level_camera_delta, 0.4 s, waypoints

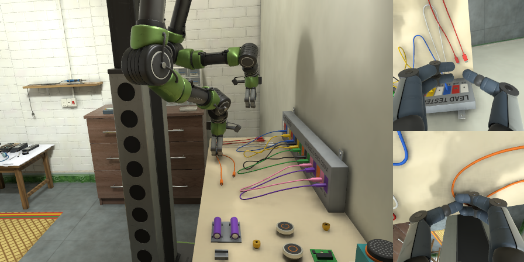R 63 414 1114, -6 100 1, -19 0 -98, 0, tips 0 -1 128, 12 3 131, -12 8 127. L 229 273 1304, 0 100 -1, 34 1 94, 13, tips 0 15 129, 12 -14 131, -12 -15 131. Base. Camera 1225, -1 27 96, 100 5 0

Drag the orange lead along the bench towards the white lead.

R498501492500498498500t500510492i500487493m500499499 L500500500500500500499t500500500i500499500m500499500
